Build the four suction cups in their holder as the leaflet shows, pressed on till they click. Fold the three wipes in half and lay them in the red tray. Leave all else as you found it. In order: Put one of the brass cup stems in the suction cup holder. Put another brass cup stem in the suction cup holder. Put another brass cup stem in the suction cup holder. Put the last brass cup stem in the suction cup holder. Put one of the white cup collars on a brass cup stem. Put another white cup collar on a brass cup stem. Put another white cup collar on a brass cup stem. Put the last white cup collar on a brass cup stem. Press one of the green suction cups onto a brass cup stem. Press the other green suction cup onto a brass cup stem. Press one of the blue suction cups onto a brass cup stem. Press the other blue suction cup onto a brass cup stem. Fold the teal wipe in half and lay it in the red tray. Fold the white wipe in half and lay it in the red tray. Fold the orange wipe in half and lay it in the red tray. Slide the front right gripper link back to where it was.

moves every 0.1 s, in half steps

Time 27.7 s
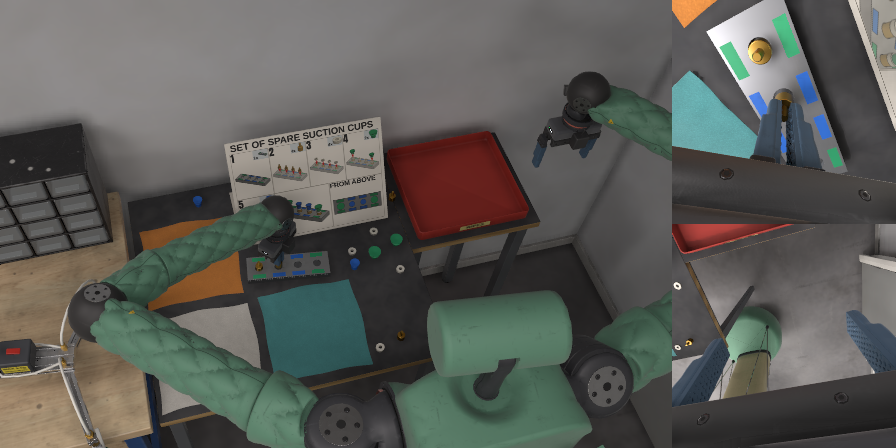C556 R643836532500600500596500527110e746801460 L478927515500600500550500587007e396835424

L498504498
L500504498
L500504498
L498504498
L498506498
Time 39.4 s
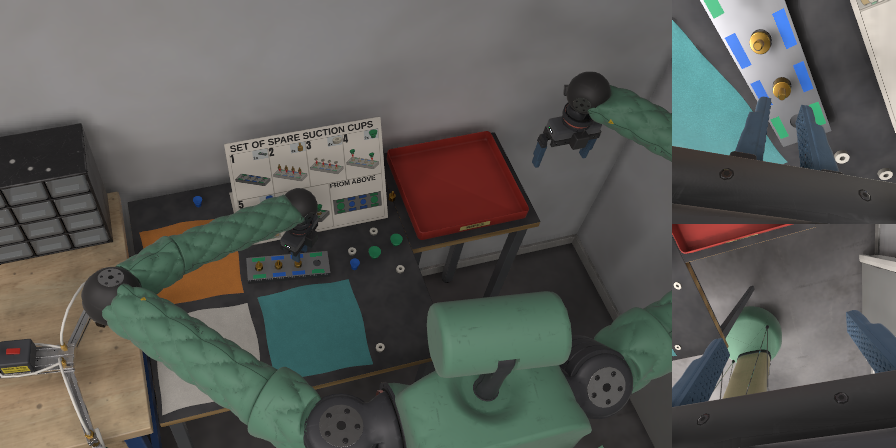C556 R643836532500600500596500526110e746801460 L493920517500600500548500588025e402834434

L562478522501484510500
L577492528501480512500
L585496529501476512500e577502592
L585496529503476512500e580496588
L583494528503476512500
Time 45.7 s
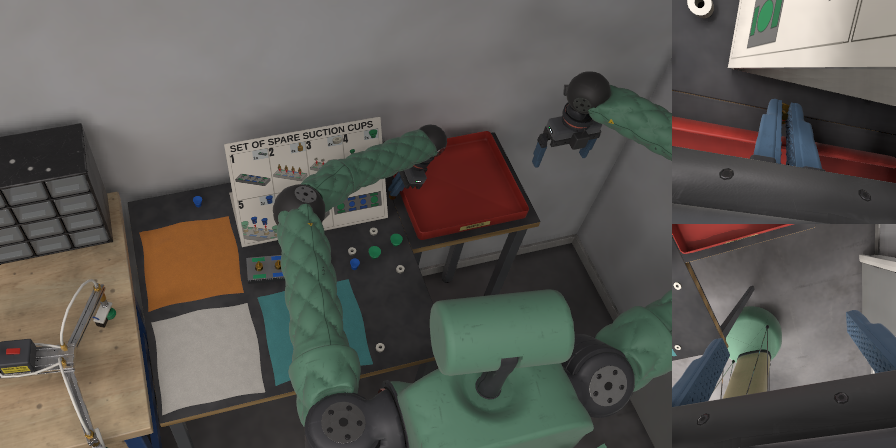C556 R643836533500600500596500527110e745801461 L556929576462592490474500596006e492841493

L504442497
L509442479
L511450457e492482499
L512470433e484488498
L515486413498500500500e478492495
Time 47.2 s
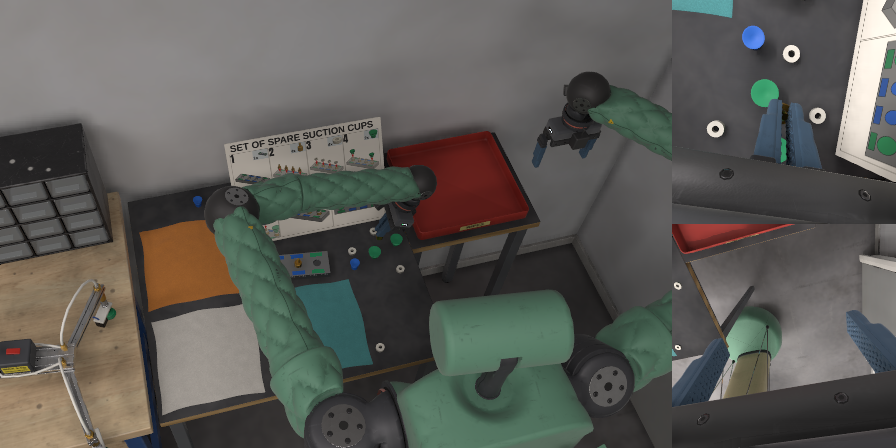C556 R643836532500600500596500527110e745800461 L542918532462592493481500598006e457830482

L411498467500508500500e434494466
L412498465498508500500e430494461
L412498465500508500500e434496460
L413498467500508500500e437496458
Re495504511 L413498467500508500500e439494454
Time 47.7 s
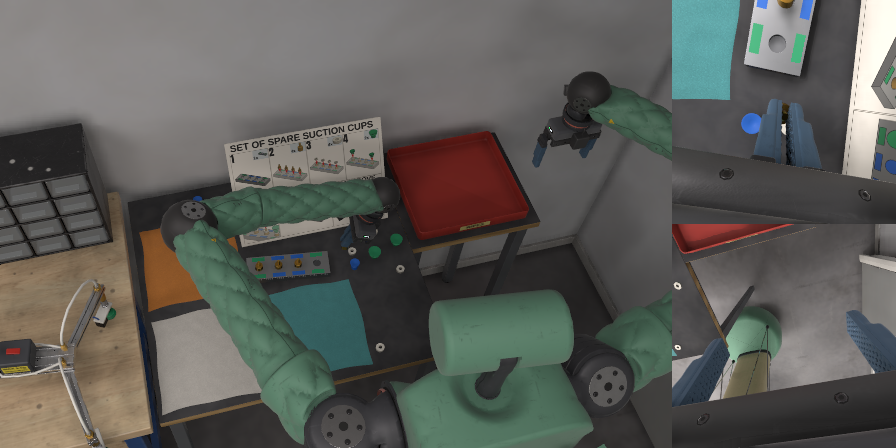C556 R643836532500600500596500527110e746800460 L519918524462592496489500599006e436827470

L419498468500508500500e445494457
L429500471498506500500
L442502479498506502500
L460512485
L475520489
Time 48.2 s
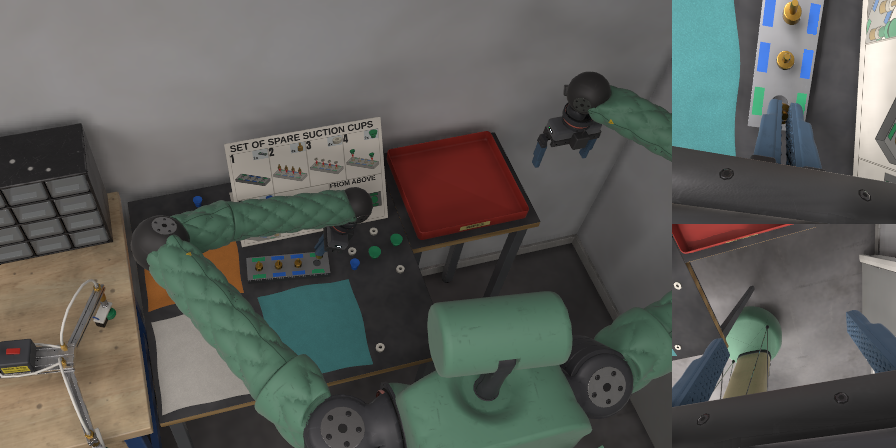C556 R643836532500600500596500527110e746801461 L504920518461592497494501600006e423826459

L489520495
L494518497
L498510498
hold
hold
L498498496
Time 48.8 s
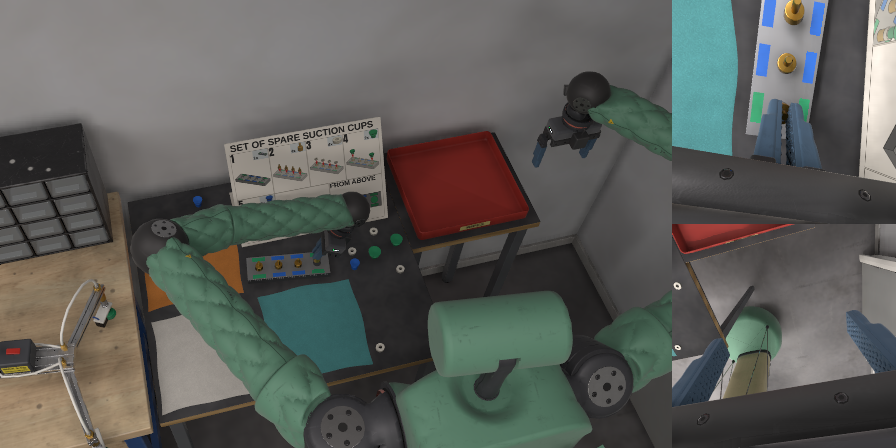C556 R643836533500600500596500527110e746801461 L503924518461592497494501600006e422828459

L500502496
L500506496
L502508498e509506509
L502508498e509504509
L500506498
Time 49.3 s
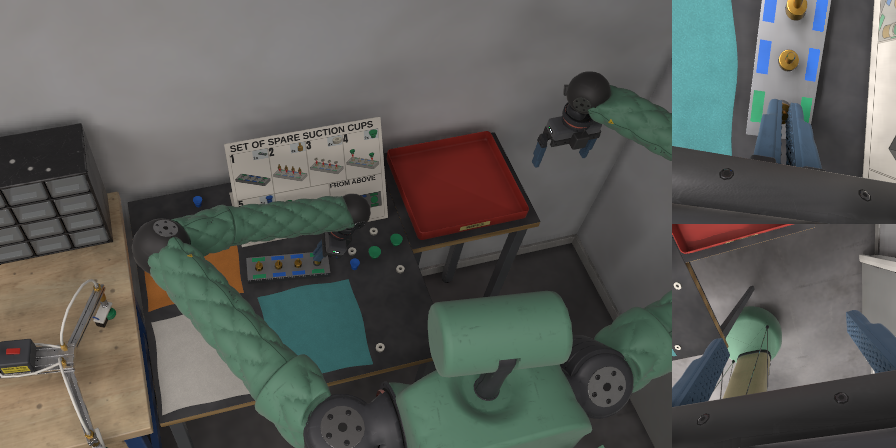C556 R643836533500600500596500527110e746801461 L503926518461592497494501600006e423829459

L498504496
L498504498
L500504498
L500504498
L500502498
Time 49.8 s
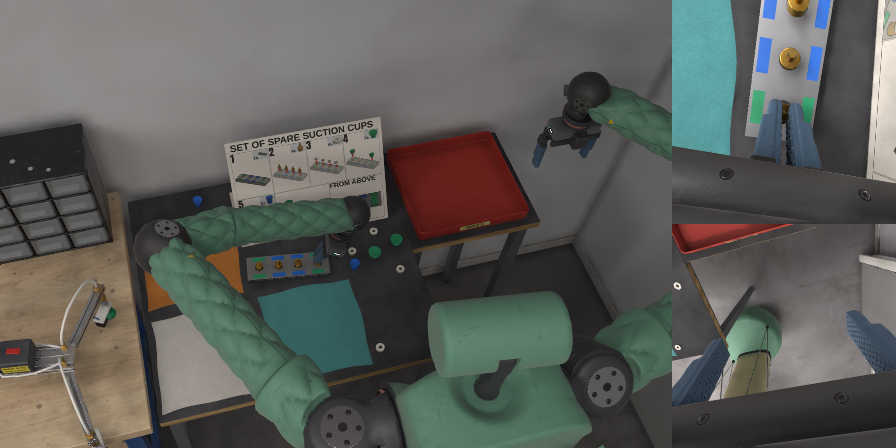C556 R643836532500600500596500527110e746801461 L503927518461592497494501600006e423830460

L500504498
L500506498502502498500
L500510498
L500498498500500500500
L500490498
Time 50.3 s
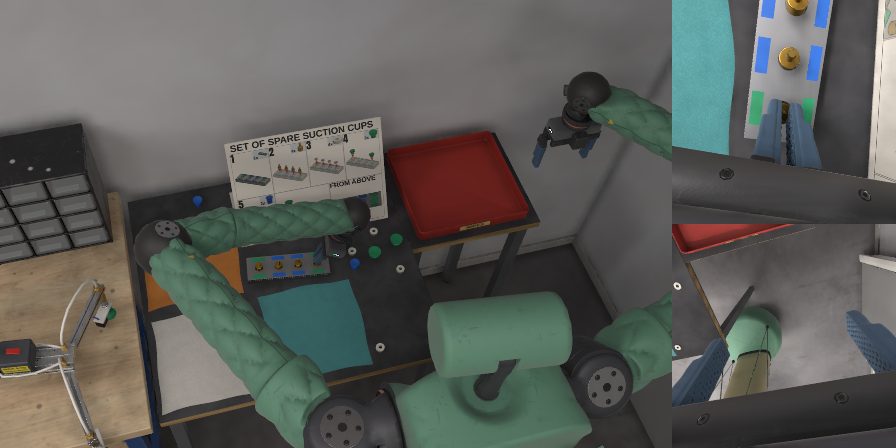C556 R643837533500600500596500527110e746801461 L503928518460592497495500600007e423831460

hold
L500496496500500498500
hold
hold
L500498496500500498500
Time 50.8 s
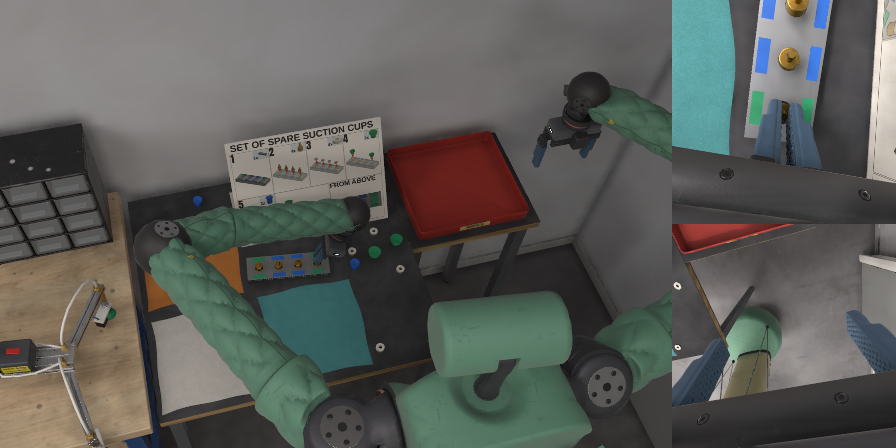C556 R643836532500600500596500527110e746801461 L503928518461592497494500600007e423830459

hold
L500500496
L500502496
hold
L500502496
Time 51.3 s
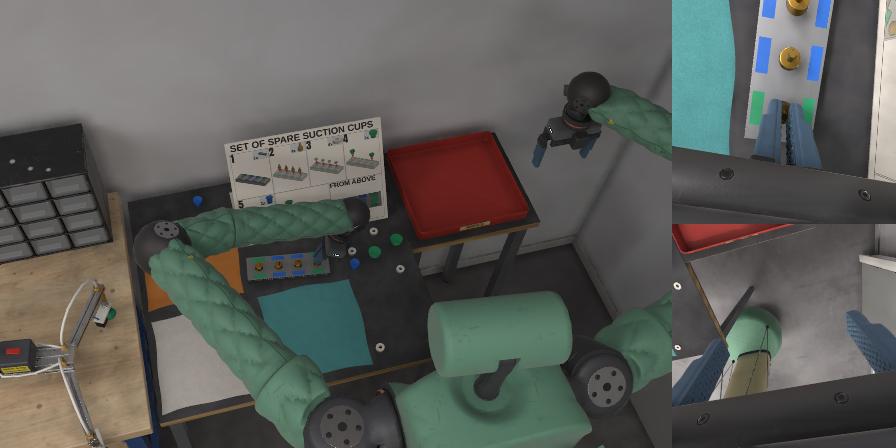C556 R643836532500600500596500527110e746801461 L503928518461592498494500600007e423831459

hold
hold
hold
L500498496500500498519
L500496498
hold
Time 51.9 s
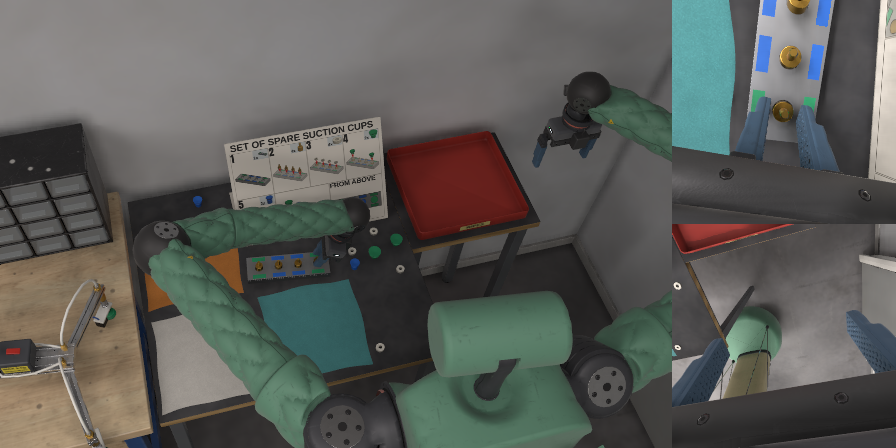C556 R643836532500600500596500526110e746801461 L503928518461592498495500600026e423831459

L498496498500500500500
L500488496
L504476498500500500504
L506464501
L510458503500502498500
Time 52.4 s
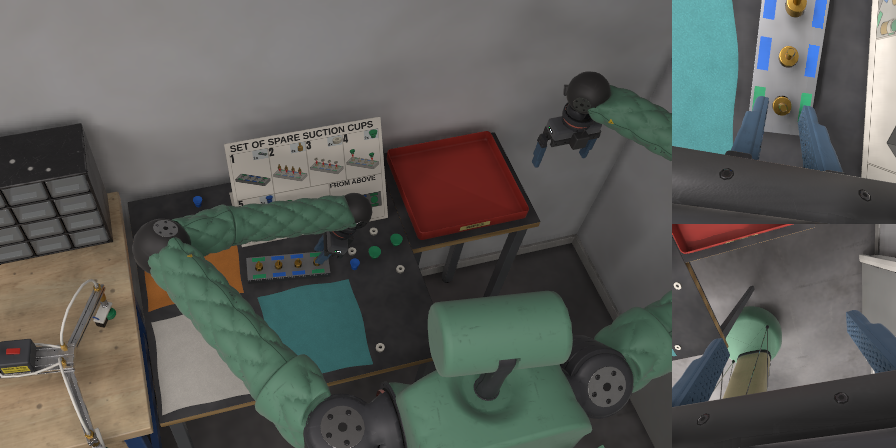C556 R643836532500600500596500527110e746801461 L505923518461592498495500600030e423829459

L519466506499510494500e511488509
L527480511497516488503e509498509
L532492516496522483500e509508509
L532498518496526481500e509514509
L536506517496528481500e509518509
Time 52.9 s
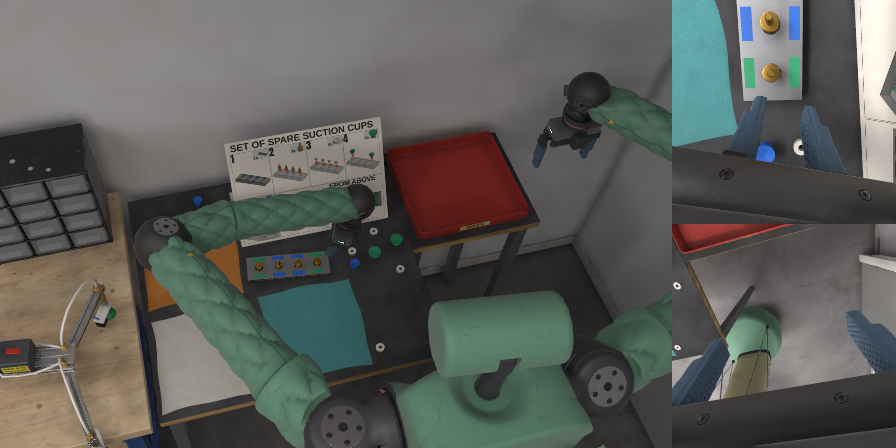C556 R643837532500600500596500526110e746801461 L513921522473596501513503599033e424828460

L538500517496528481503
L538500517496528479500
L536502517496526479500
L536500518496526479500
L536502517496526481500
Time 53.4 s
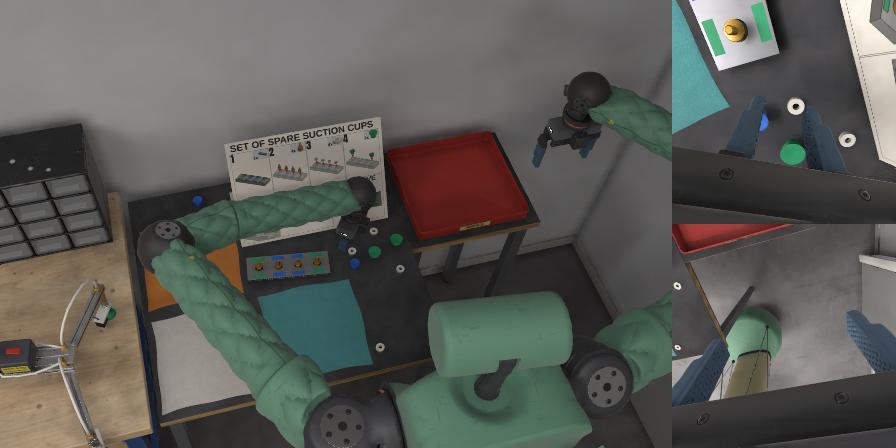C556 R643836532500600500596500526110e746801461 L522921527490599502536502593036e424832461

L533504514496524483500
L527510511498520486503e515518512
L516524504499512490500e513522510
L506536501
L500540498500502498500
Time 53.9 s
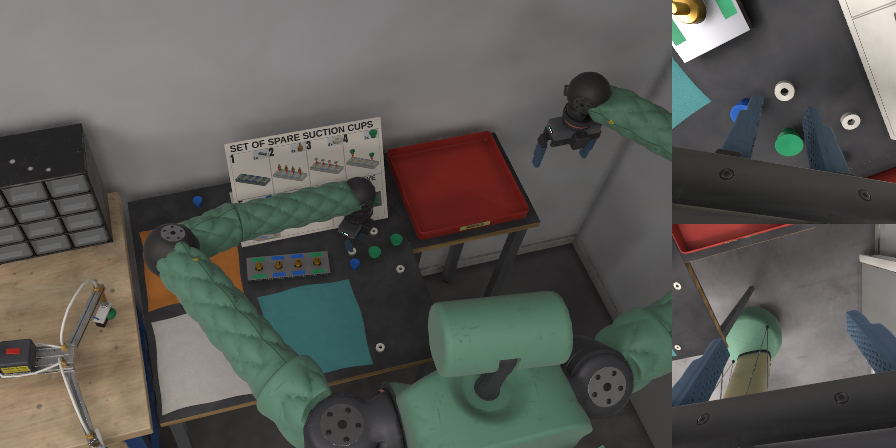C556 R643836532500600500596500526110e746801461 L528928530500600500549500587039e426837462

L500534498
L498528496
L498518498
L500508498
hold
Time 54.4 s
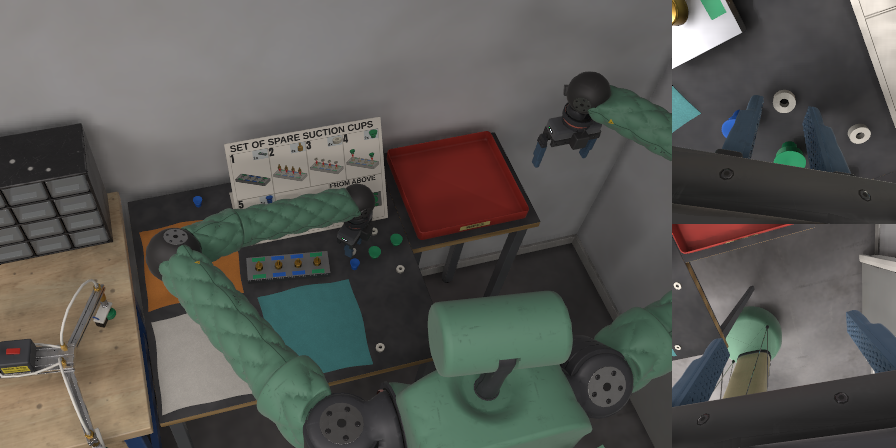C556 R643836532500600500596500527110e746801461 L528934530500600500550500587039e427842462

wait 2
L496500498
L496504500500500500497
L496508500
L498510498
L498510498
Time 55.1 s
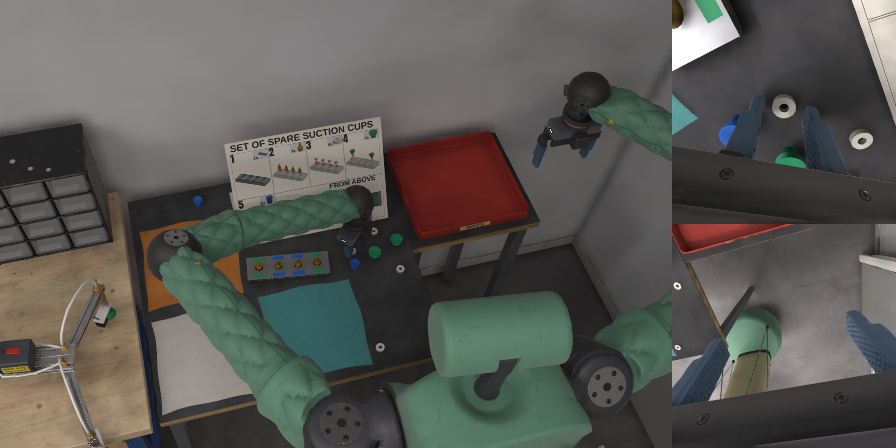C556 R643836532500600500596500527110e746801461 L528935530500600500550500587036e427843462

L498508498
L498504498
L498502498
hold
hold
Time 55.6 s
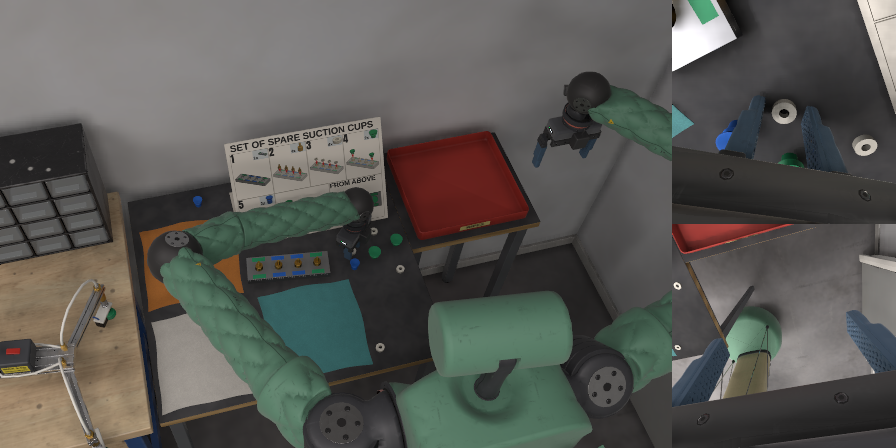C556 R643836532500600500596500527110e746801461 L528938530500600500550500587036e427844462

hold
hold
hold
L498498498500500500464
hold
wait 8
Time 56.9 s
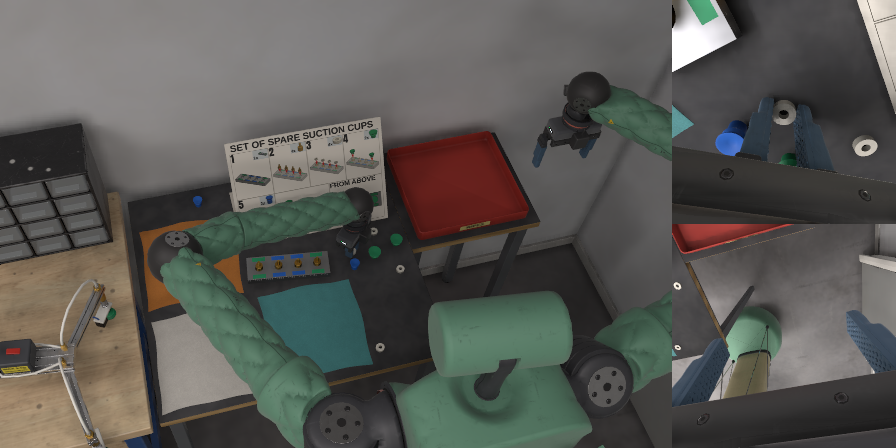C556 R643836532500600500596500527110e746801461 L528938530500600500550500587021e427844462

L500484498
L500468498e509486509
L498450498e503472506
L497440496
L489432495
